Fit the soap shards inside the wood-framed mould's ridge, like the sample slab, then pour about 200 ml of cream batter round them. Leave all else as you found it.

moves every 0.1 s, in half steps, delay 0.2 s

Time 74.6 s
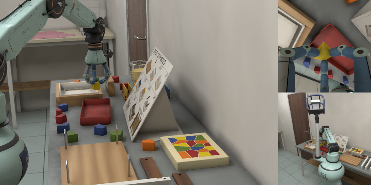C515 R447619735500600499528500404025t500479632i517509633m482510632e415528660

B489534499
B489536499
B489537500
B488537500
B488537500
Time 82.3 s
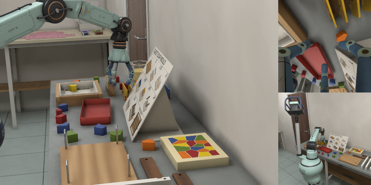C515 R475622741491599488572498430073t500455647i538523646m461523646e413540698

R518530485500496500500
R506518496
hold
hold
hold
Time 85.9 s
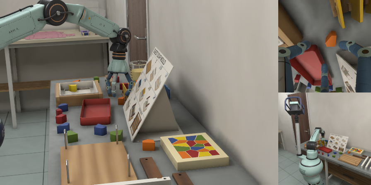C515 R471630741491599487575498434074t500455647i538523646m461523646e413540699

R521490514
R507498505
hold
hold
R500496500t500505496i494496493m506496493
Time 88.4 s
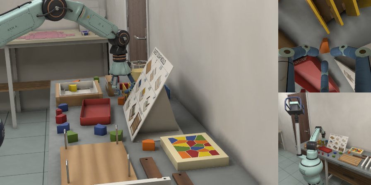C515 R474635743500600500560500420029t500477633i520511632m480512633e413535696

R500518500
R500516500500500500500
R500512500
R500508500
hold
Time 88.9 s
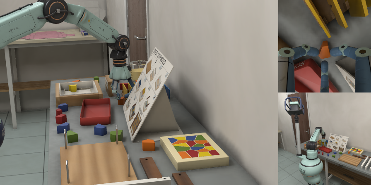C515 R474640743500600500560500420029t500477633i520511632m480512633e413537696

hold
Rt500506500i496498500m504497500
hold
Ri496498500m504497500
Rt500504500i496498500m505498500
Rt500499499i499499499m501500499
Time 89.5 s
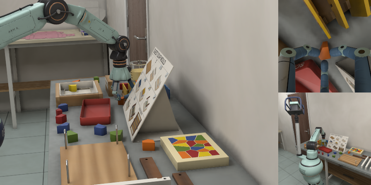C515 R474640743500600500560500420022t500482633i517510633m483509633e413538696

Rt500501498i496498497m504498497
Rt500502497i495497496m505497496
hold
Rt500504498
R500496500
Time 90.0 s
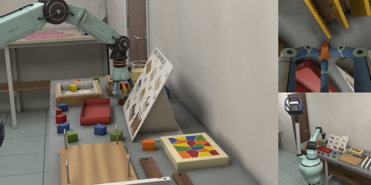C515 R474640743500600500560500420021t500482632i516509632m484509632e413538696

R500492500
R500486500i496496497
R500480500
R500472500
R500468500
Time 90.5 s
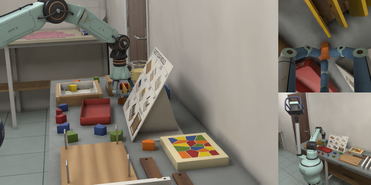C515 R474639743500600500560500420021t500482632i516510632m484509632e413537696

R500468500
R500472500
R500484500
hold
hold
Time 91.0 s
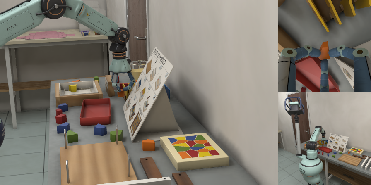C515 R474630743500600500560500420021t500482632i516509632m484509632e412532695

R499484502500490500500
R497468503500478500500
R489456507500466500500
R480454510500454500500
R471456515500446500500
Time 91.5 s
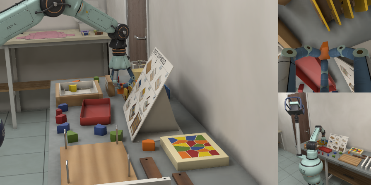C515 R474626743500600500566500425021t500482632i516509632m484509632e411530695

R463466519499442502500
R455476524497434501500m504496497
R449484529500424500500
R445492529499418502500
R445498529499418502500
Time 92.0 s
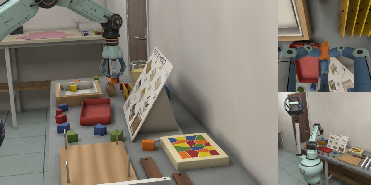C515 R465616748500600500595500468021t500482632i516509632m484509632e405522696

R444502531499416502500
R445506529499414502500
R443508528499414502500
R442508530499416502500i497495498
R440512531499416502500
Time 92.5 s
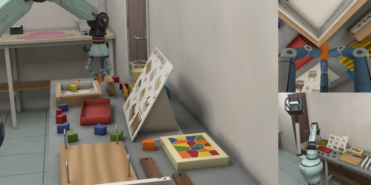C515 R448616756500600499585501553021t500482633i516509632m484508632e396516700

R440518531501420503500
R445526529501428503500
R456532522499442502500
R469534514499458502500
R485530507500472500500
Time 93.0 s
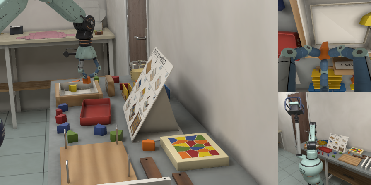C515 R434620764500600499533501594021t500481633i516509633m484508632e391515704

R495520502
hold
R500500500502500501500
hold
R500498500500500500500
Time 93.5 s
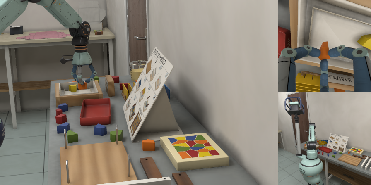C515 R430627766500600498510502599021t500481633i516509633m484508632e390517707

R500500500
R500508500500498500500
R503516499
R503520499
R500522500
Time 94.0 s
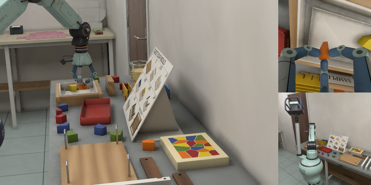C515 R430628766500600499509501600021t500481633i516509633m484508632e390518707

R498522499
R500522500
R500516500
R500510500m503497498
R500510500
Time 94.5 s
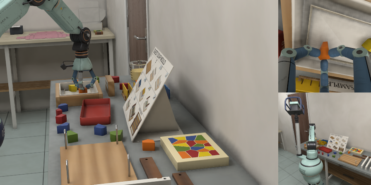C515 R430634766500600499509501600021t500481633i516509633m484508632e391521708

R500510500
R500508500
R500506500t500503498i498497498m502498499
Rt500501499i499499499m501499499
Rt500499500i501501500m499501500
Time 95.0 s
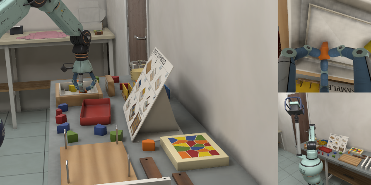C515 R430636766500600499509501600021t500481633i516509633m484508632e392523709

Rt500497500i503502500m497502500
hold
hold
R500498500
R500494500m500501500
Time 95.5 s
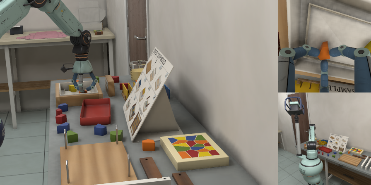C515 R430636766500600499509501600026t500479633i518510633m482510632e392523709

R500488500
R500478500
R500470500
R500466500
R500468500
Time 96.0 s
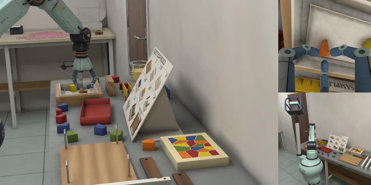C515 R430632766500600499509501600027t500478633i519511633m481511632e391520708

R500482500
R500494500
hold
hold
R504494489500504500500t500495500i504503500m496502500
R510488472500512500500
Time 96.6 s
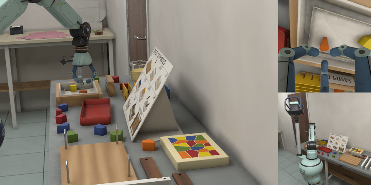C515 R430627766500600499509501600027t500478633i519511633m481511633e390518707

R519482447500524500500i504502500m496502500
R527480425500534500500
R532484405500546500500
R534490393501558498500
R536492389501566498500
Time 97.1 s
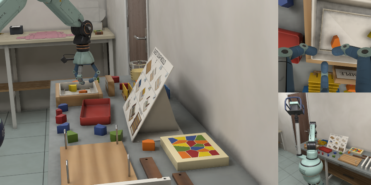C515 R434624755500600499526501597037t500473633i523513633m477513633e391512700

R536494388498572499500
R536498389498576499500
R535498391498580499500
R534496393501582498500
R533498397501582498500
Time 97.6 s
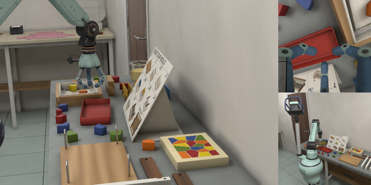C515 R445622722500600500583500556037t500473633i523513633m477513633e395501681

R531498403498580499500
R531498403498580499500
R530496405501580498500
R529498408501580498500
R529498408500580500500
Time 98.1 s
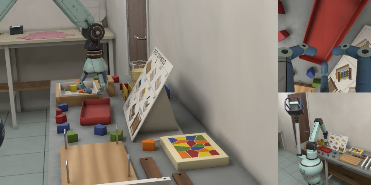C515 R454621694501600500598499481037t500473633i523513633m477513633e398498667

R529498408500580500500
R528498410501578498500
R529496406501582498500
R529496406500582500500
R529498408500578500500
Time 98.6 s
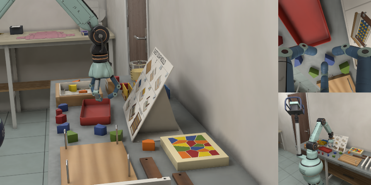C515 R461621672502600501564500423037t500473633i523513633m477513633e400497658

R529500406501580498500
R530500405501580498500
R531498401500580500500
R535498398502580501500
R538502395503580499500
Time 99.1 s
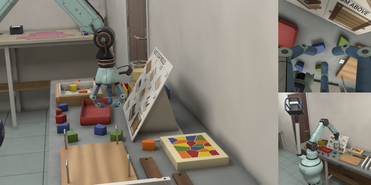C515 R470620643503600501484501401037t500473633i523513633m477513633e405500644

R544504395501578498500
R552510402500572500500
R560516415500566500500
R568526440500558500500
R571534468501546498500
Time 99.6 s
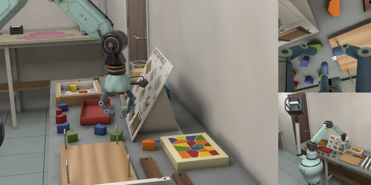C515 R482621615503600501422503438037t500473633i523513633m477513633e413511630

R575542487501540498500
R572544496501536498500
R547540500501526498500
R523532502501516498500
R508518503
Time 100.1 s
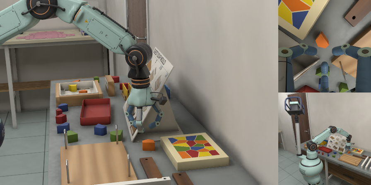C515 R501631608503600501403504474037t500473633i523513633m477513633e425531627

hold
R500500500
hold
Rt500499500i501501500m499501500
R499502502502502490500
R497502501502502477500
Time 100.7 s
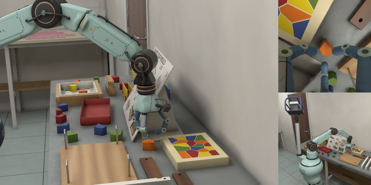C515 R503635608504600502402504479037t500473633i523513633m477513633e426534626

R494500500503502474500
R493500502504502476500
R496502501503502486500
hold
hold
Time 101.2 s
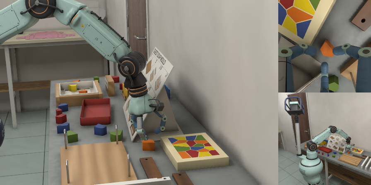C515 R503635608523597504405523481039t500472633i524514633m476514633e421524626

hold
R500506500
R500514500501500498500
R500520500
R500520500
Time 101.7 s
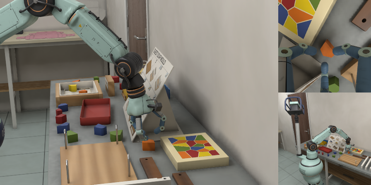C515 R503636608524597504405524481039t500472633i524514633m476514633e421525626

R500518500
R500514500
R500510500
R500508500
hold
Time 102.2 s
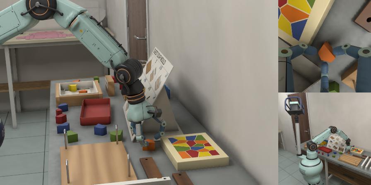C515 R503641608524597504405525481039t500472633i524514633m476514633e423527625

hold
Rt500506500i495497500m504497500
hold
Rm504497500
Rt500503500i495497500m505498500
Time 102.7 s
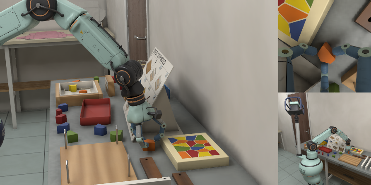C515 R503641608524597504405525481035t500475633i522513633m477513633e423528625

Rt500502500i495497500m505498500
Rt500498499i499499499m501500499
Rt500500498i497498497m503498497
Rt500502498i495497496m505497496
hold
Rt500503499i494497497m506498498
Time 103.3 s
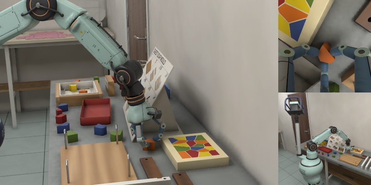C515 R503641608524597504405525481028t500477632i519510633m481510632e423528625

hold
R500496500
R500492500
R500486500
R500480500
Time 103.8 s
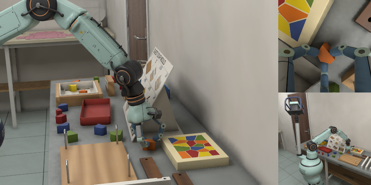C515 R503641608524597504405525481027t500478632i519510633m481510632e423527625

R500472500
R500466500
R500468500
R500472500
R500484500
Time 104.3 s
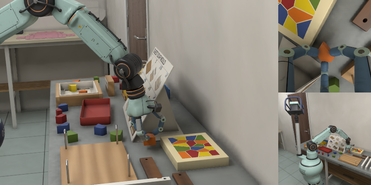C515 R503634608524597504405525481027t500478632i518509632m482511633e420523626

hold
hold
hold
R490490505t500503498i494499498m505497497
R479476512
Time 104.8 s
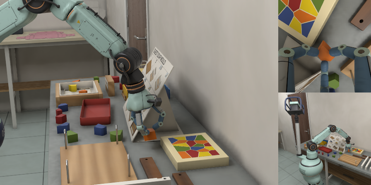C515 R503631608524597504405525481027t500478632i518509632m482510633e420522626

R460460522
R445452534499498502500i495499498m504497498
R438450554497492501500t500502499i496499498
R439456576496484501500m504496497
R445468593493472502500t500503499i495499497m505496497
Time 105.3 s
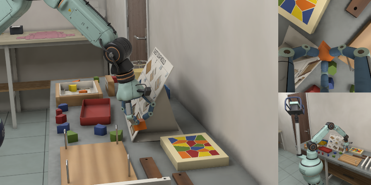C515 R493622614524597504405525480027t500478632i518510633m481511633e413511629

R452476604490460505500m504497497
R457484612490450505500m505497497
R459490613490444505500
R461490614488440504500i495498497
R463490614488436504500
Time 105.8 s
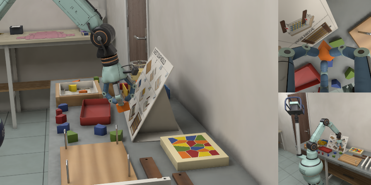C515 R477615645521598503421519441027t500478632i518510633m481510633e400496646

R462492616488430504500t500503498
R462492616487426506500
R464494612487426506500
R463496614490424505500
R463498614490420505500
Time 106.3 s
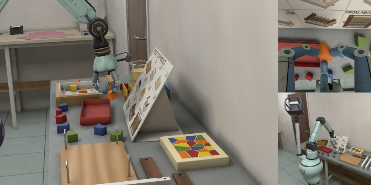C515 R467613676515599502475506403027t500478632i518510633m481510633e395494659

R463500614492420505500
R464504612492420505500
R461506614492418505500
R461508615494420506500
R461508614495424507500
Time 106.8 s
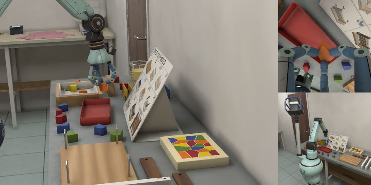C515 R456613708509600501550496413027t500478632i518510633m481510633e393496673

R462510612497424508500
R461512615497424508500
R461514615498428506500
R461514614498432506500
R463514610500440506500
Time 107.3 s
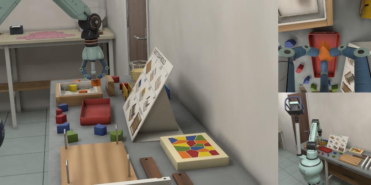C515 R445616740503600500595498468027t500478632i518510633m481510633e393505689

R461514614502444505500m506498496
R461512614502448505500
R462514612501454503500
R467524599501470503500
R472532583501484503500
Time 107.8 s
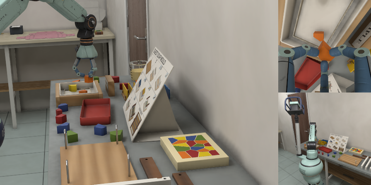C515 R434619770498600499598502520027t500478632i518510633m481510632e391519707

R484534551502494501500
R492530523
R498518506
hold
hold
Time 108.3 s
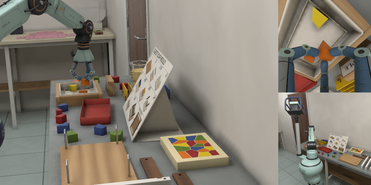C515 R430627783497600500596503527027t500478632i518510633m481510632e390531716

hold
R500504500501502496500
R500512500502504494500
R500518500
R500522500
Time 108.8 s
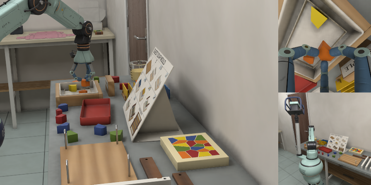C515 R430628783500600501597500526027t500478632i518510633m481510632e390530715

R502522501
R500520500
R500516500
R500512500
R500510500
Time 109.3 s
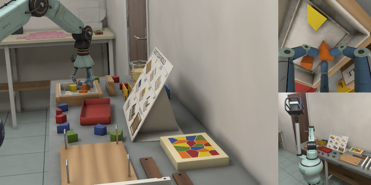C515 R430634783500600501597500526027t500478632i518510633m481510632e390533717

R500510500
R500508500
R502504501t500502499i496499498m504498498
Rt500501499i499500499m501499499
Rt500499500i501501500m499501500
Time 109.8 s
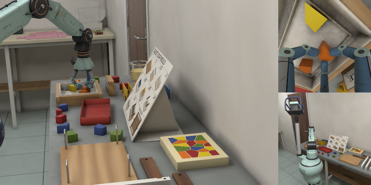C515 R430636783500600501597500525027t500478632i518510633m481510632e391534717

Rt500497500i503502500m497502500
hold
Ri503502500
hold
R500496500
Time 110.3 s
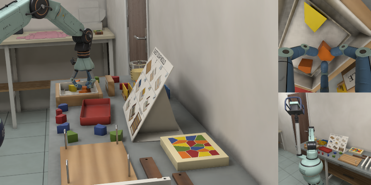C515 R430636783500600501597500525033t500475632i521512633m478512632e391534717

R500488500t500500501
R500476500
R500468500
R500466500
R500470500
R500482500
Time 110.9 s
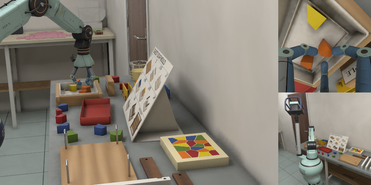C515 R430631783500600501597500525034t500475633i522512633m478512632e390530716

hold
hold
hold
R502494490500498500500t500496500i503502500m497502501
R505488474500496500500
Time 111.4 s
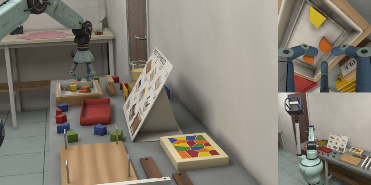C515 R430627783500600501597500525034t500475633i522512633m478512632e390529715

R510490448500492500500t500497500m498502500
R517496423500486500500m499501500
R521498401500480500500
R522498391500476500500
R524498385498474499500
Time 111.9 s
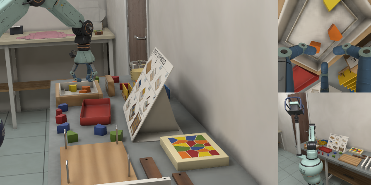C515 R434626767500600501593500536041t500472633i525514633m476514633e391518706

R525498384498470499500
R522498385498468499500
R522500387498468499500
R524500385497466501500
R524500385499464502500
